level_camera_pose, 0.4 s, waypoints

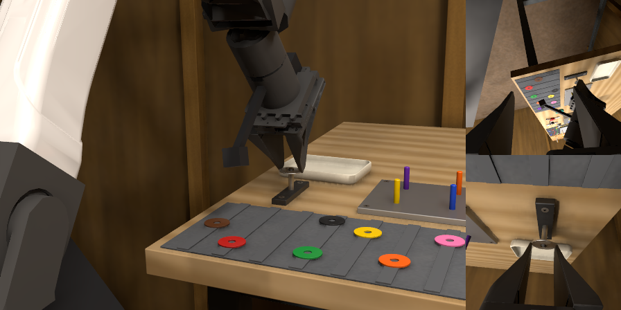R 69 205 774, 36 77 53, -85 3 53, 29. L -225 67 774, 52 84 -14, 48 -16 87, 75. Camera 249, -1 24 97, 100 3 0
R517551443536577553415503553029 L444517443552584486548484587075

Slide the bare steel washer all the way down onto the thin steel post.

R517555443536577553415503553025
